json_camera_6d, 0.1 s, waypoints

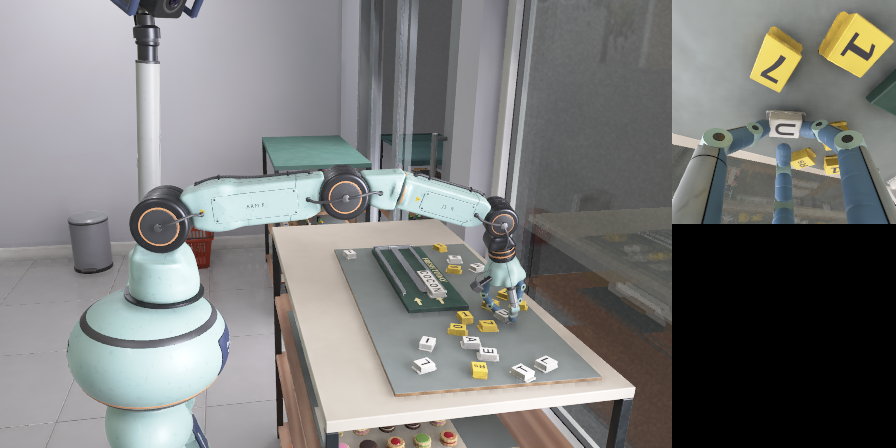R 410 204 1402, 22 87 44, -8 -43 90, 29, tips 0 -25 147, 21 16 147, -14 8 145. Base. Camera 658, 1 -95 -31
{"arm": {"position": [0.410, 0.204, 1.402], "rotation": [-0.972, 0.232, 0.022, -0.082, -0.432, 0.898], "gripper": 0.029, "thumb": [0.000, -0.025, 0.147], "index": [0.021, 0.016, 0.147], "middle": [-0.014, 0.008, 0.145]}, "base": [0.000, 0.000, 0.000]}

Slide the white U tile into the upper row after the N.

{"arm": {"position": [0.409, 0.194, 1.399], "rotation": [-0.972, 0.233, 0.023, -0.082, -0.432, 0.898], "gripper": 0.015, "thumb": [0.000, -0.019, 0.145], "index": [0.014, 0.008, 0.144], "middle": [-0.015, 0.008, 0.145]}, "base": [0.000, 0.000, 0.000]}
